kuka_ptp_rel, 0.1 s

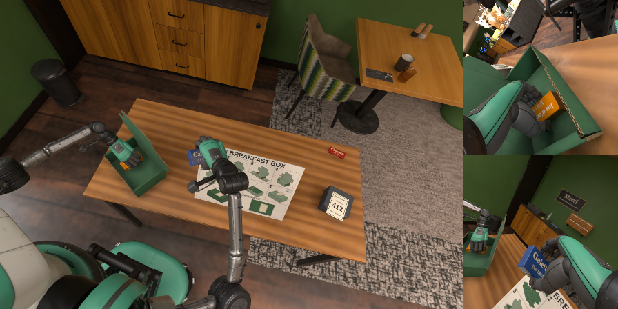R joints 41 48 -12 110 83 -69 -8, 519 -182 364, 21 37 -90, 68 61 41, 49, tips 15 13 124, 21 77 125, 4 76 125, -12 74 122, -27 72 109. L joints 49 39 -54 66 98 -75 -107, 509 199 27, 19 -9 -98, 39 92 0, 41, tips 15 -18 125, 21 -74 125, 4 -75 125, -12 -75 122, -27 -71 110. Torso joints 304. Base. Camera 186 -367 1065, 47 11 -87, 38 -92 9

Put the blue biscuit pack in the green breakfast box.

R: GRIP(34.3)
L: GRIP(44.7)
L: SET_thumb({thumb_x 0.0, thumb_y 19.1, thumb_z 3.4})
L: SET_index({index_x 0.3, index_y -12.8, index_z 2.4})
L: SET_middle({middle_x 0.3, middle_y -6.7, middle_z 1.3})
L: SET_ring({ring_x -0.2, ring_y -4.6, ring_z 0.5})
L: SET_little({little_x 0.1, little_y -1.7, little_z 0.0})
